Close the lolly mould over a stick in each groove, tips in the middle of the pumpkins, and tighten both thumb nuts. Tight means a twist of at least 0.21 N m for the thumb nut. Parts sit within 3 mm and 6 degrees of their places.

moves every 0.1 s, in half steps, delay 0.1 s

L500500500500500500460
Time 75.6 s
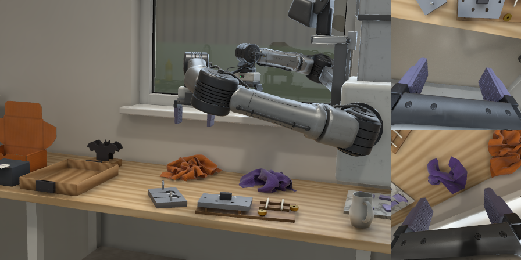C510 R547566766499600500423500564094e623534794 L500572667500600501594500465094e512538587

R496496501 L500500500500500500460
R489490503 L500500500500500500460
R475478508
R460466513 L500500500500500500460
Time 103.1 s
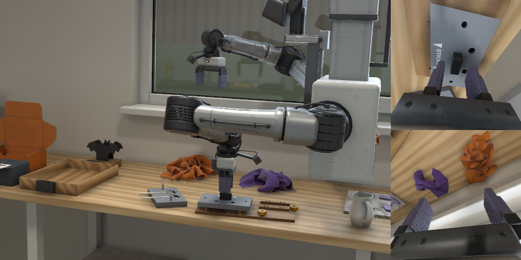C510 R514553777499600500423499564094e592528794 L528630691501600500481500402039e493559621

L500530500
L500522500
L500514500
L500506500
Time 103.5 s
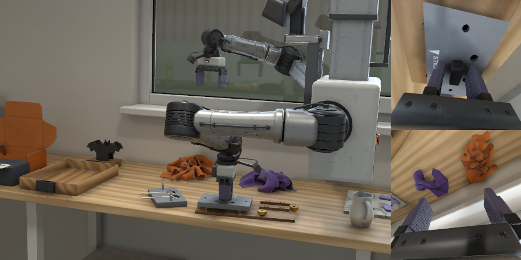C510 R514553777499600500423499564094e592528794 L528637691500600500481500402039e493563622

hold
hold
L500500500500500500460
hold
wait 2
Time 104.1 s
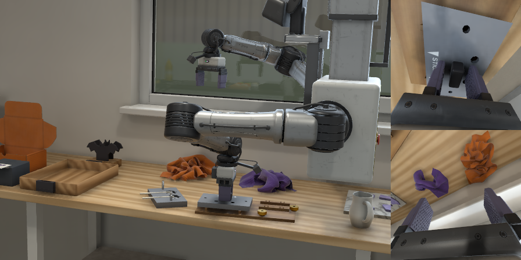C510 R514553777499600500423499564094e592528794 L528638691500600500481500402039e493564622

hold
hold
hold
hold
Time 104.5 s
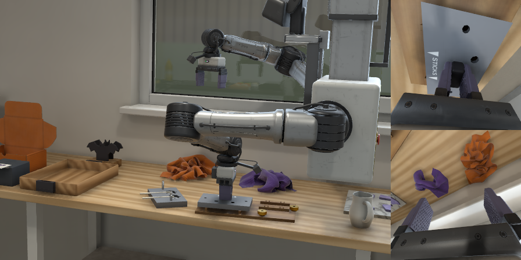C510 R514553777499600500423499564094e592528794 L528638691500600500481500402018e493564622

L500498500
L500486500
L500468500
L495444503502496500500e500462494
L491428504500490500500e499452489
L477442509500476500500e500462492
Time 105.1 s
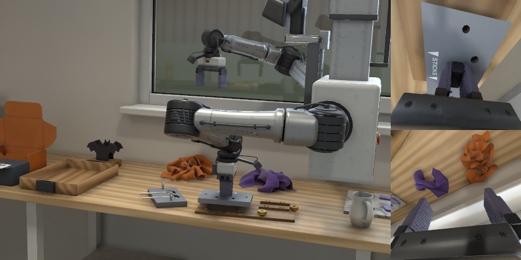C510 R514554777499600500423500564094e592528794 L528633691500600500482500402018e493560621

L463466517500460500500e500482494
L450488525500444500500e500498500
L444494527500434500500e501500504
L440496526500430500500
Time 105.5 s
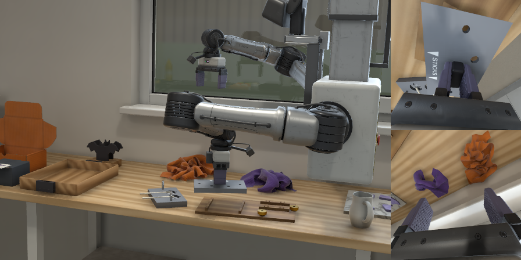C510 R514554777499600500423500564094e592528794 L521625694500600500508500400018e493556620

L438498526500430500500
L438496526501430502500
L437496528501430502500
L437494528500430500500
